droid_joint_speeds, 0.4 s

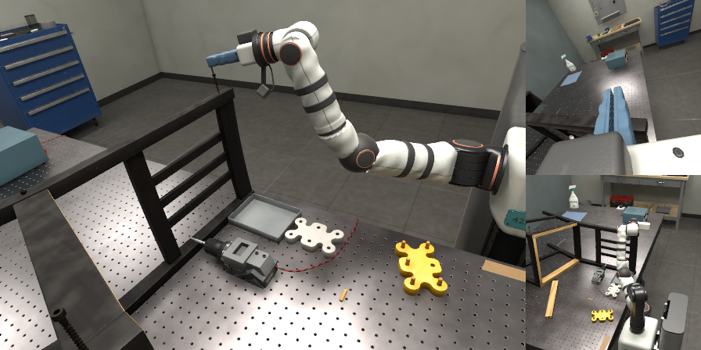R joints 105 50 59 -30 -77 4, 257 -706 405, 21 -96 -19, -98 -21 -6, 3. Torso joints 529. Camera 876 -182 627, -68 -47 -56, -51 86 -10

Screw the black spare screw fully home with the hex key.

[-0.02, 0.00, 0.02, 0.01, -0.01, 0.00, 1.00, 0.000]
